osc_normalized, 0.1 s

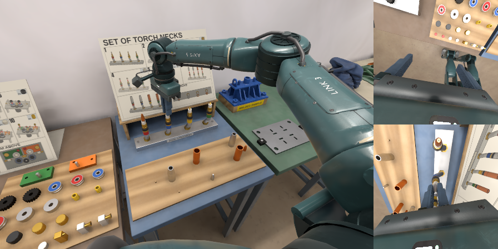R 580 -167 959, 0 0 -100, 97 25 0, 11. L 314 364 1067, 0 0 -100, 0 -100 0, 110. Base. Head -24 41. Camera 106 -34 1315, 69 -31 -65, -41 -91 0

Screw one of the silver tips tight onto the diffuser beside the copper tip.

[0.000, 0.000, 0.000, 0.002, -0.001, -0.331, 1.00, 0.000, 0.000, 0.000, 0.000, 0.000, 0.000, -1.00, 0.000, 0.000, 0.000, 0.000, 0.000]
